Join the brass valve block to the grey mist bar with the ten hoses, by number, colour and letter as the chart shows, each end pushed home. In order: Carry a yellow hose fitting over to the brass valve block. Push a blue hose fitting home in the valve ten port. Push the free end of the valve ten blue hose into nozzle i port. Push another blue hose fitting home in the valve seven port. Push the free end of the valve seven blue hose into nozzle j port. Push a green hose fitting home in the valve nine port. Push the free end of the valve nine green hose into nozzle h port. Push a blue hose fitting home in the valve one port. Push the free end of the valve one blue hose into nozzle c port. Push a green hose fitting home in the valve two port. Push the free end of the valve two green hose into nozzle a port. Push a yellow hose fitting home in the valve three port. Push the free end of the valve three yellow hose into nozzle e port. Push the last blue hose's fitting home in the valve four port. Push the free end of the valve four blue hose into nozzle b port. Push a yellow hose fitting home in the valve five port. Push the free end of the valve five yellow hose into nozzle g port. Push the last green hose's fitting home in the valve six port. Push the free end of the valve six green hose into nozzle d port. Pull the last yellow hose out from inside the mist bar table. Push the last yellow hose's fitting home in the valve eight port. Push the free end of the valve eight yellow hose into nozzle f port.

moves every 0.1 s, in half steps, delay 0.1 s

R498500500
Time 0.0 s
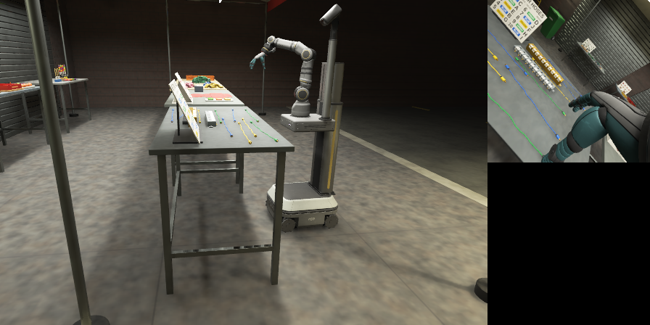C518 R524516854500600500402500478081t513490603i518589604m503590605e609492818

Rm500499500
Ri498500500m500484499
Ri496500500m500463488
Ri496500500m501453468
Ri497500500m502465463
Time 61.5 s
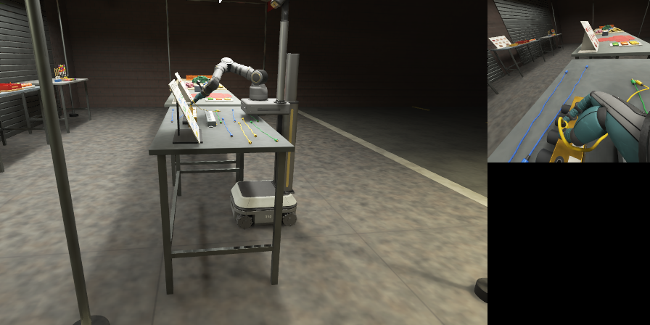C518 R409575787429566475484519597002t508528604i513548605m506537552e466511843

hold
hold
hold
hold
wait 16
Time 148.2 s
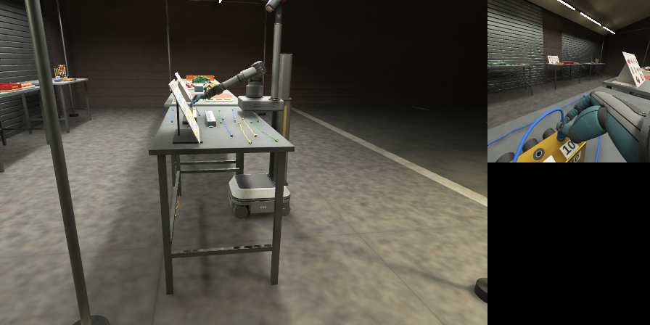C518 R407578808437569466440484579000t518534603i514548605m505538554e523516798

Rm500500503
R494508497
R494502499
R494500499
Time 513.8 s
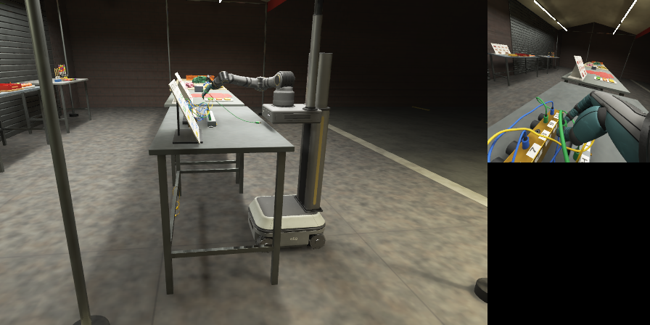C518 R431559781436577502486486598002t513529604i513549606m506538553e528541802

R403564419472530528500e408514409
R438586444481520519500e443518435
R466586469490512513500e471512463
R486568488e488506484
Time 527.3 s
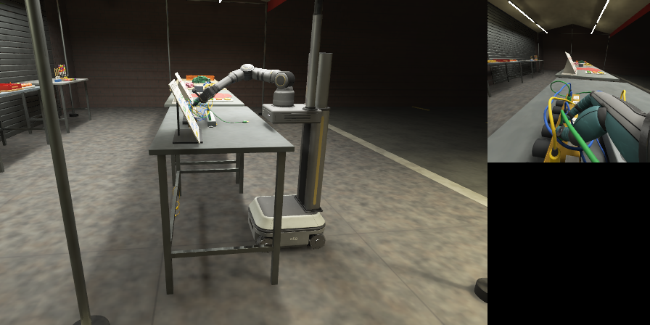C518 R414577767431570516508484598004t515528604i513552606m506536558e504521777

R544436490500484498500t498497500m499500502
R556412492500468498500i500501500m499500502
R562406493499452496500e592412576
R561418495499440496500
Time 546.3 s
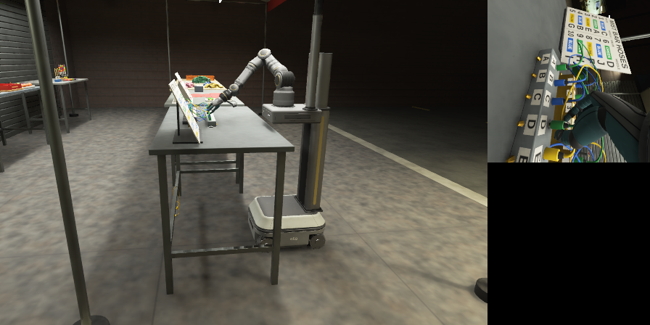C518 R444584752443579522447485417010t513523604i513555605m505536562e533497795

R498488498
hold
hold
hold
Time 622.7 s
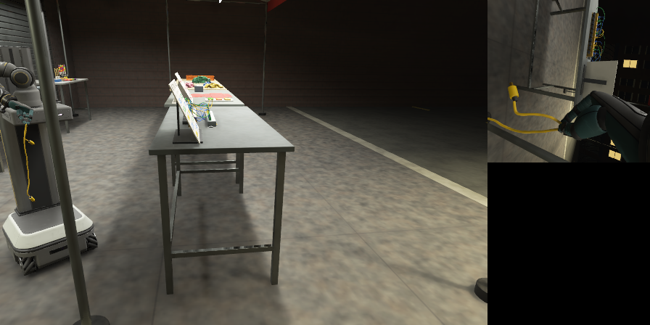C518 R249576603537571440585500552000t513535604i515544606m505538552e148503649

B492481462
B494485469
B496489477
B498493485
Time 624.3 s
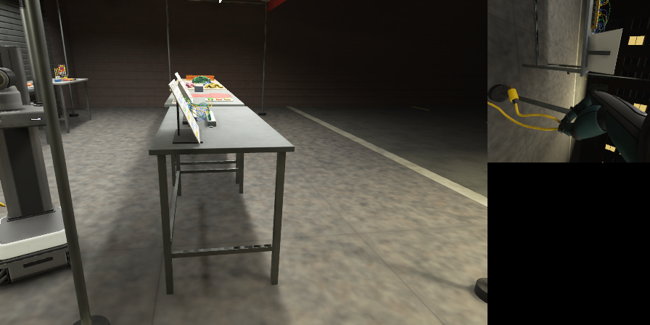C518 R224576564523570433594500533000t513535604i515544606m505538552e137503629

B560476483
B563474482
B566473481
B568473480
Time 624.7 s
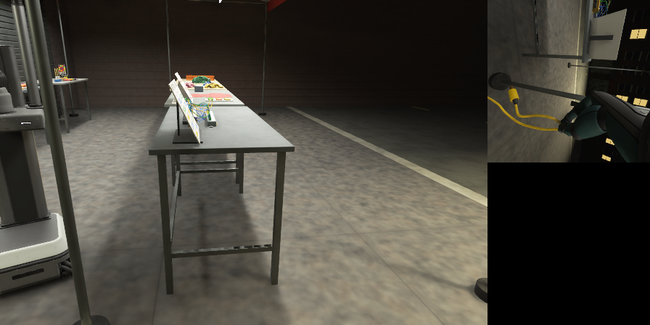C518 R224576537520571432596500529000t513535604i515544606m505538552e141503606

B571472480
B572471480
B573470479
B573470479
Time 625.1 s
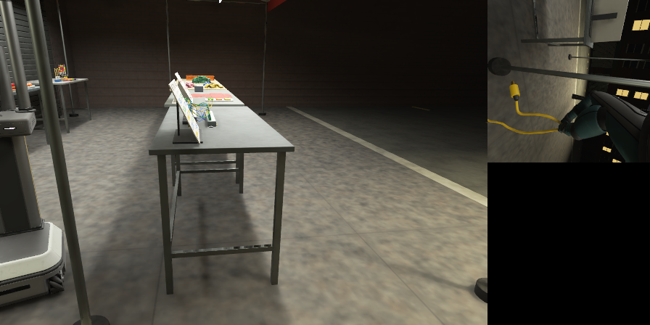C518 R223576505516571431597500523000t513535604i515544606m505538552e144503579

B574470479
B574470479
B573471479
B571471480
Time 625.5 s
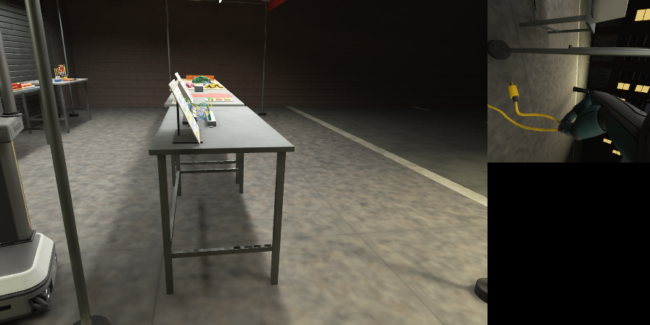C518 R221576476513571430598500518000t513535604i515544606m505538552e145503550

B569472480
B566473481
B563474482
B560476483
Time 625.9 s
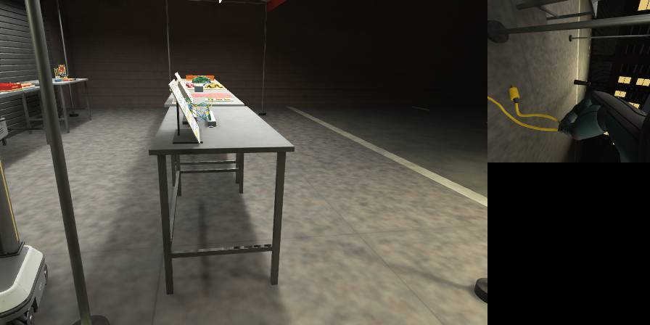C518 R215577440508571430599500512000t513535604i515544606m505538552e145503523

B557477483
B553479485
B548481486
B543483488
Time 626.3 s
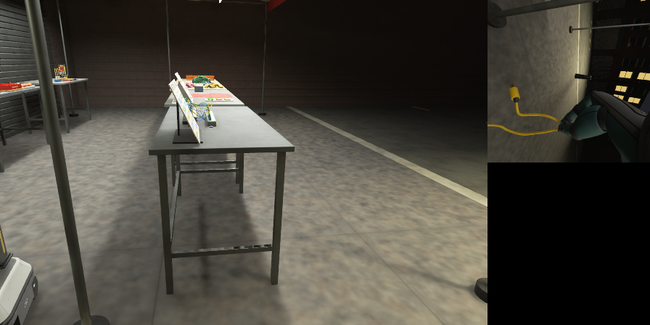C518 R210577417505571429600500508000t513535604i515544606m505538552e143503501

B538485489
B533487491
B527489492
B522492494
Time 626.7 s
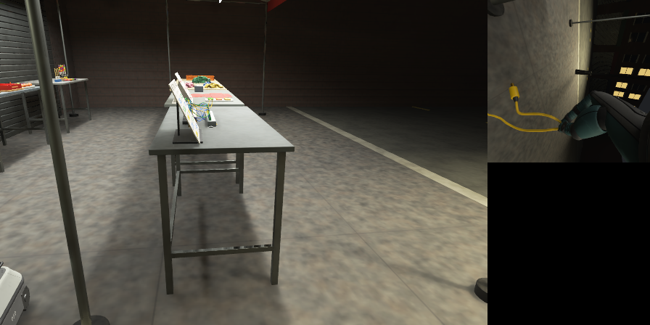C518 R206577399503571429600500504000t513535604i515544606m505538552e142503485

B516494495
B509497497
B504498500
B504500503
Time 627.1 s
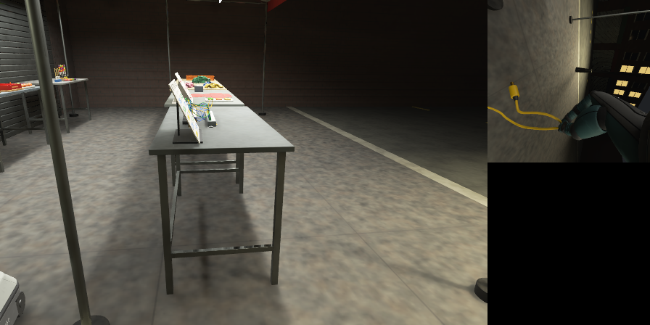C518 R203577389502571429600500503000t513535604i515544606m505538552e141503479

B508500508
B514500513
B520500519
B526500524
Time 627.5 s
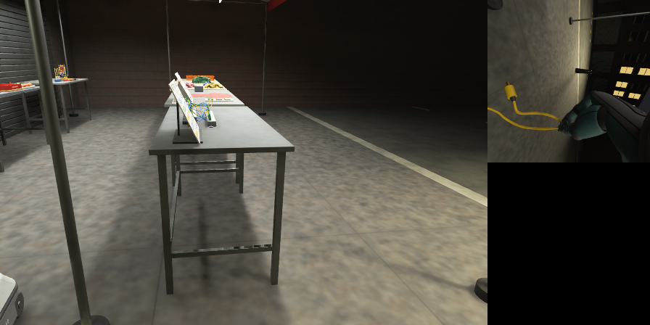C518 R206576387503570429600500505000t513535604i515544606m505538552e142503474

B532500530
B537500535
B542500539
B547500543
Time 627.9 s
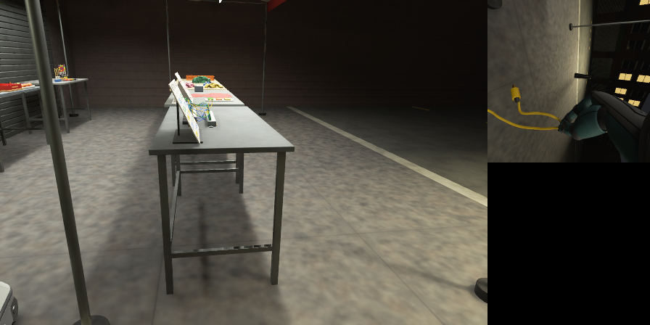C518 R219576377509570430599500513000t513535604i515544606m505538552e148503459

B551501548
B556502553
B560502556
B564501559
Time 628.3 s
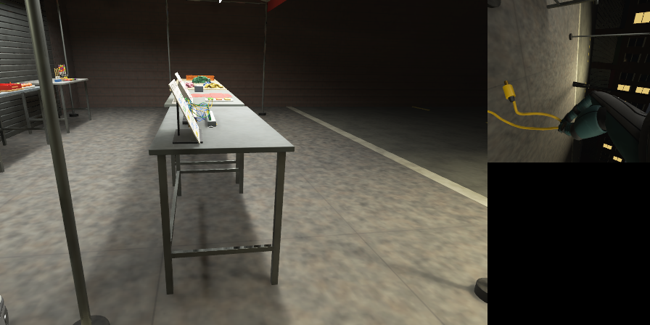C518 R241576362518570431597500525000t513535604i515544606m505538552e160503433

B567502563
B570502566
B573503568
B575503570
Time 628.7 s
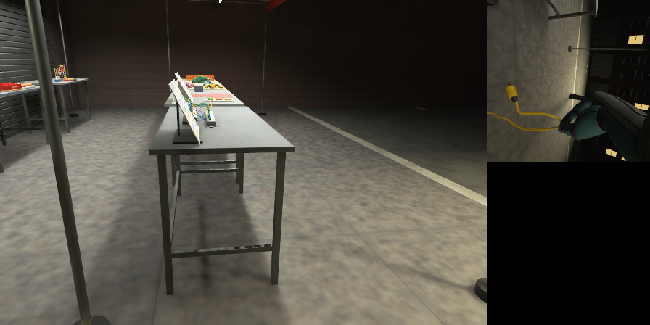C518 R268576348528570435592500540000t513535604i515544606m505538552e180503403

B577503572
B579503574
B580503575
B580504575
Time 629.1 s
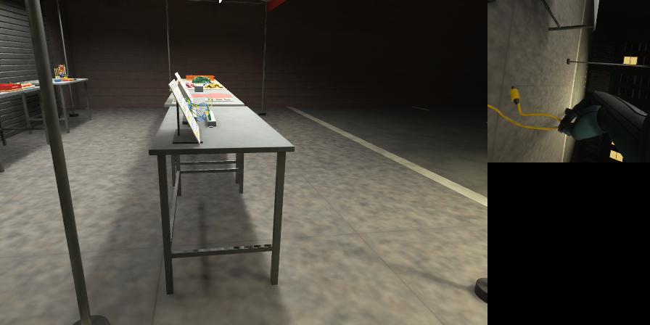C518 R307576337540571442582500557000t513535604i515544606m505538552e211503373

B580504575
B581503575
B580503575
B579503574
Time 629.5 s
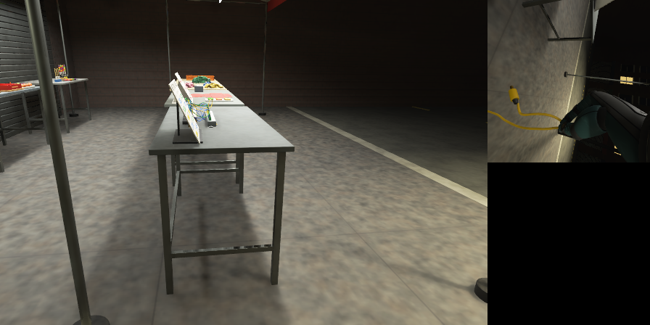C518 R350576333552571452568500573000t513535604i515544606m505538552e248503349

B577503572
B575503570
B573503568
B570503566
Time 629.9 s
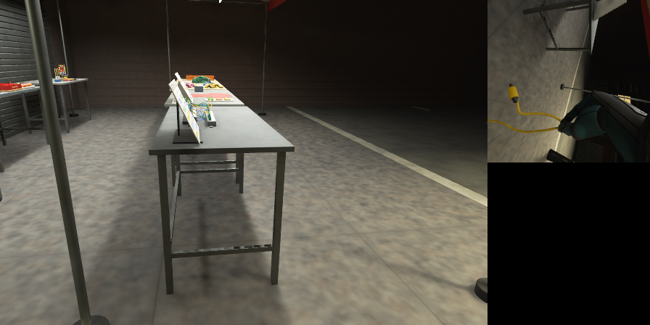C518 R397577340561571465550500587000t513535604i515544606m505538552e288503333

B567502563
B564502560
B560501556
B556501552
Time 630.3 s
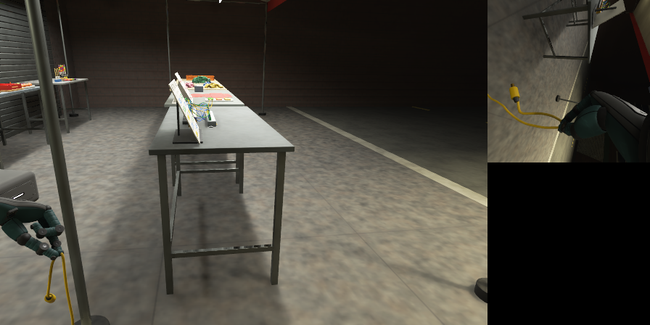C518 R427577351566571475535500593000t513535604i515544606m505538552e326503326

B551501548
B547501544
B542500539
B537500534
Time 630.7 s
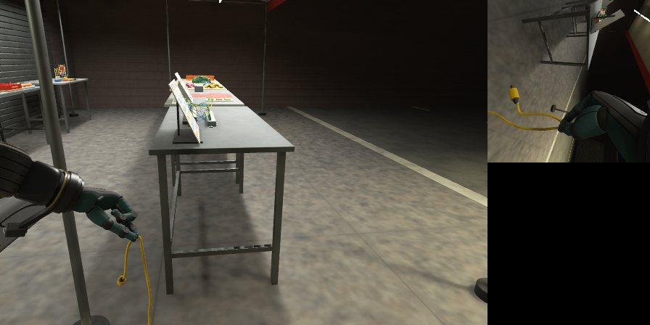C518 R453577365569571485522500598000t513535604i515544606m505538552e355503326

B531500529
B526500525
B521500520
B515500514
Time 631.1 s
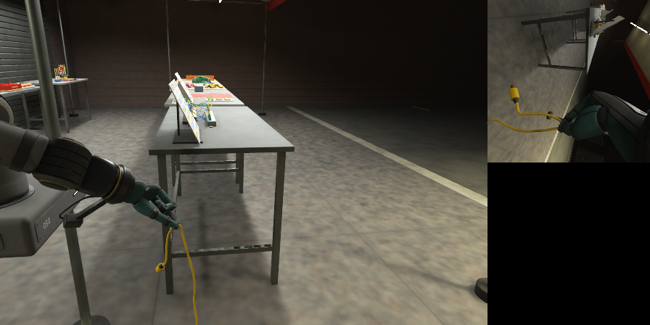C518 R470577377570571492512500599000t513535604i515544606m505538552e373503327

B509500508
B504500503
B507500502
B517501502
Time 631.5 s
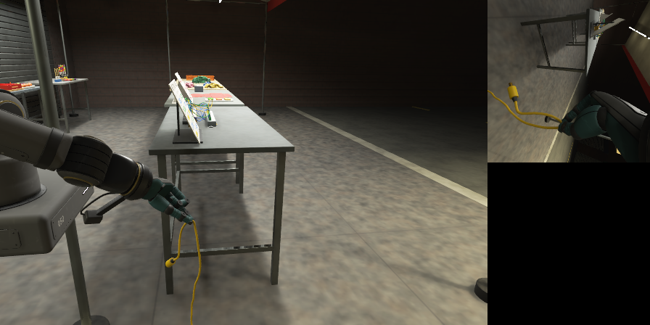C518 R475577380571571494509500600000t513535604i515544606m505538552e379503328

B529501504
B540502506
B550503509
B558503510
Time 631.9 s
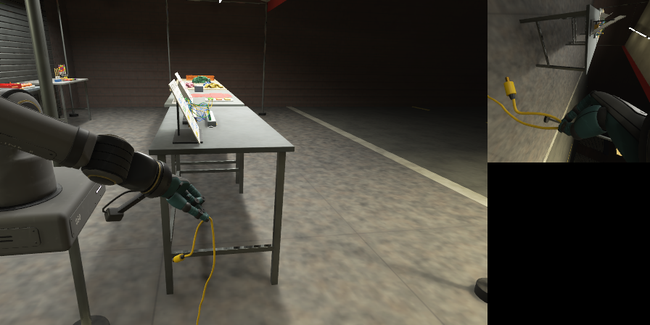C518 R485576384571570495508500600000t513535604i515544606m505538552e390503331

B564503511
B569504511
B572504512
B573504512
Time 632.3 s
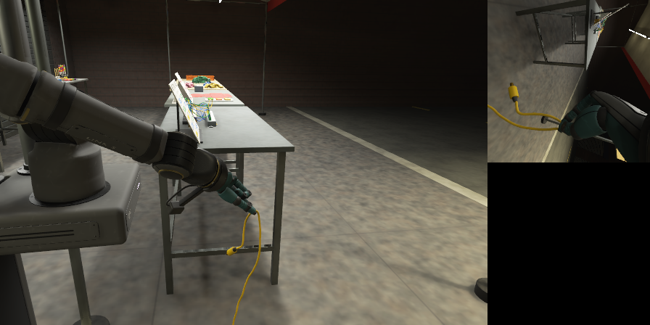C518 R509576393571570497505500600000t513535604i515544606m505538552e416503337

B571504512
B568504511
B563503511
B556503509
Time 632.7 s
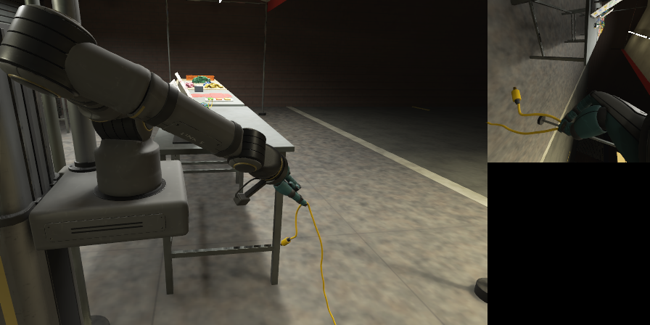C518 R534577403571571499502500600000t513535604i515544606m505538552e445503345

B547502508
B537502506
B526501505
B515501502
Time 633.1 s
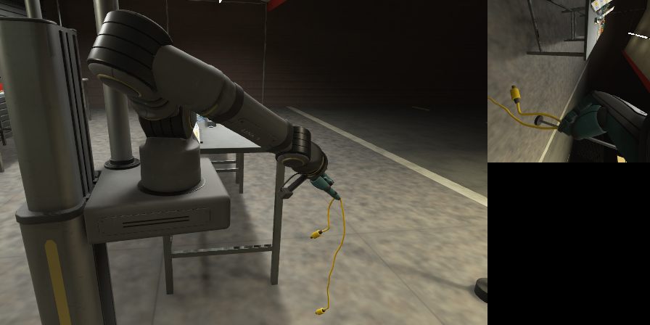C518 R556577412571571501499500600000t513535604i515544606m505538552e466503351

hold
B501500500
B501500501
B503500501
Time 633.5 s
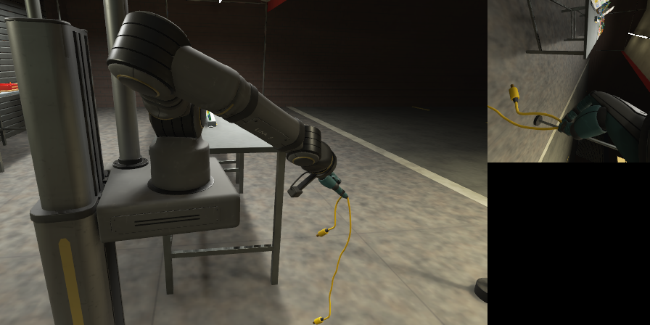C518 R559576414571571501499500600000t513535604i515544606m505538552e470503353

B504500501
B505500501
B506501501
B508501501
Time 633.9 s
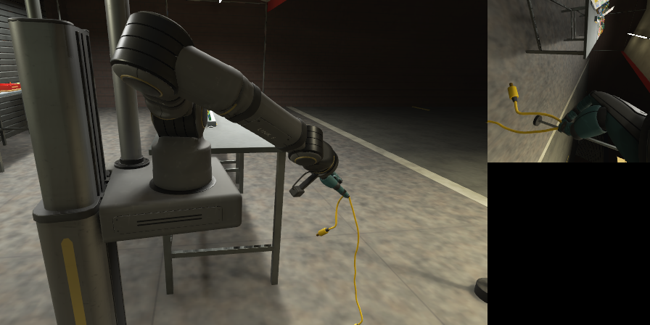C518 R561576415571571501498500600000t513535604i515544606m505538552e471503353

B508500501
B509500501
B509500501
B510501502
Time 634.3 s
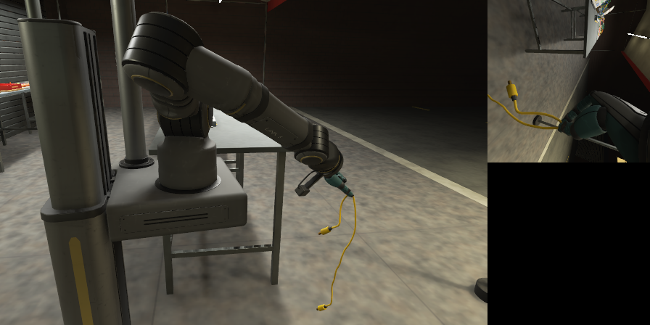C518 R563577416571571501498500600000t513535604i515544606m505538552e474503354

B511501502
B512501502
B512500502
B511500502
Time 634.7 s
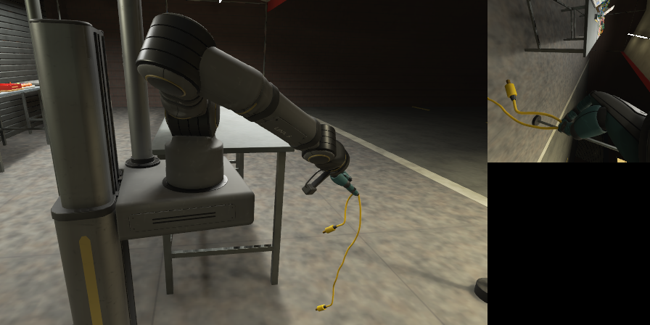C518 R567576418571570502498500600000t513535604i515544606m505538552e479503356

B511500502
B511501502
B512501502
B511501502
